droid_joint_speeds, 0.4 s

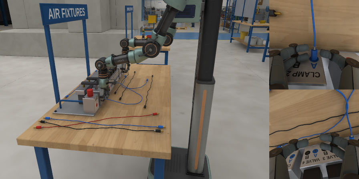R joints 10 -3 79 -3 -90 -80, 473 -216 90, -1 0 -100, 17 99 0, 23, tips 0 -21 129, 12 19 130, -12 20 131. L joints 19 -2 57 -2 -76 -85, 503 213 35, 0 -1 -100, -6 100 -1, 23, tips 0 21 129, 12 -19 130, -12 -19 130. Torso joints 932. Base. Camera 48 1369 584, 20 -91 -37, -98 -22 -1

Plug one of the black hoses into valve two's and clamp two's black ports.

[0.00, 0.00, 0.00, 0.00, 0.00, 0.00, 0.82, 0.000, 0.000, 0.000, 0.000, 0.000, 0.000, 0.000, 0.000, 0.000, -0.18, -0.01, 0.52, -0.01, -0.34, -0.01, 0.82, 0.000, 0.000, 0.000, 0.000, 0.000, 0.000, 0.000, 0.000, 0.000, 0.000, 0.000, 0.000, 0.000]
